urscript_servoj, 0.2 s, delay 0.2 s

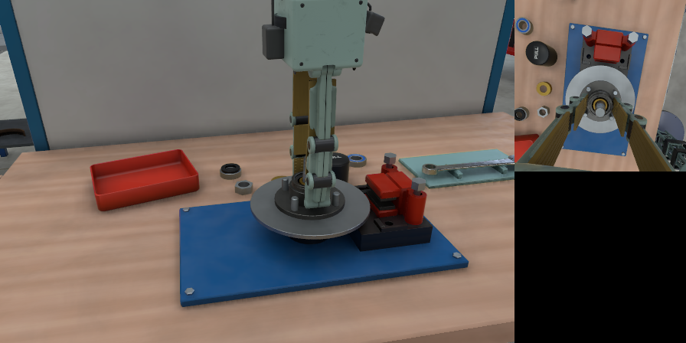R joints 36 40 103 0 36 -126, 651 -457 100, 0 -1 -100, -100 0 0, 56. Torso joints 145. Camera 144 -305 372, 89 -14 -44, -16 -99 -3
servoj([0.6328, 0.7014, 1.8034, -0.0049, 0.6313, -2.1960])
rq_move(173)
set_torso([0.145])

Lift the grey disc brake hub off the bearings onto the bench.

servoj([0.6331, 0.6832, 1.8007, -0.0044, 0.6512, -2.1971])
rq_move(187)
